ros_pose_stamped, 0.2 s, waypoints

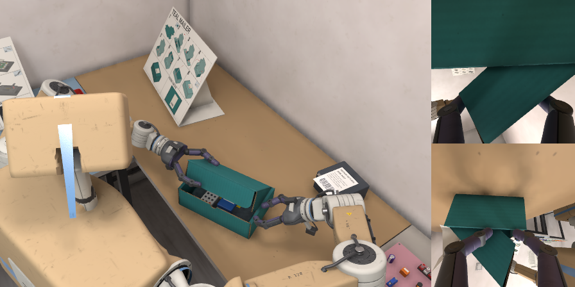R 449 -129 87, -14 78 -61, -98 -18 -1, 35, tips 0 -27 145, 0 25 145. L 434 65 120, 17 -97 -17, 98 17 0, 81, tips 0 48 146, 0 -49 147. Base. Camera -194 -481 1019, 56 46 -68, 65 -76 3
right_pose: {position: {x: 0.4492, y: -0.1293, z: 0.0869}, orientation: {x: -0.690, y: 0.573, z: 0.337, w: 0.286}}
right_gripper: {position: 0.0348}
right_thumb: {thumb_x: 0.0000, thumb_y: -0.0267, thumb_z: 0.1451}
right_index: {index_x: 0.0000, index_y: 0.0247, index_z: 0.1451}
left_pose: {position: {x: 0.4339, y: 0.0649, z: 0.1199}, orientation: {x: 0.493, y: 0.585, z: -0.413, w: 0.494}}
left_gripper: {position: 0.0805}
left_thumb: {thumb_x: 0.0000, thumb_y: 0.0481, thumb_z: 0.1460}
left_index: {index_x: 0.0000, index_y: -0.0490, index_z: 0.1467}
base: {forward: 0.0000, left: 0.0000, turn_left: 0.000}

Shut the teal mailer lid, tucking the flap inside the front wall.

right_pose: {position: {x: 0.4480, y: -0.1288, z: 0.0834}, orientation: {x: -0.691, y: 0.575, z: 0.337, w: 0.281}}
right_gripper: {position: 0.0436}
right_thumb: {thumb_x: 0.0000, thumb_y: -0.0302, thumb_z: 0.1460}
right_index: {index_x: 0.0000, index_y: 0.0297, index_z: 0.1461}
left_pose: {position: {x: 0.4258, y: 0.0635, z: 0.1020}, orientation: {x: 0.518, y: 0.562, z: -0.381, w: 0.519}}
left_gripper: {position: 0.0723}
left_thumb: {thumb_x: 0.0000, thumb_y: 0.0459, thumb_z: 0.1460}
left_index: {index_x: 0.0000, index_y: -0.0445, index_z: 0.1467}
base: {forward: 0.0000, left: -0.0002, turn_left: 0.000}
